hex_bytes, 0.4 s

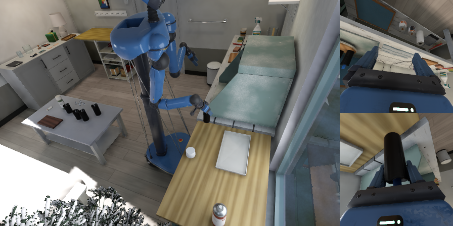R 176 989 1091, 44 83 33, -60 0 80, 55. L 167 943 1820, 56 82 -6, 11 0 99, 94. Base. Camera 1993, -8 66 75, 99 12 0

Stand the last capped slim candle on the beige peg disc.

686C9787E6FF8096EE870800800800800800800000800800800
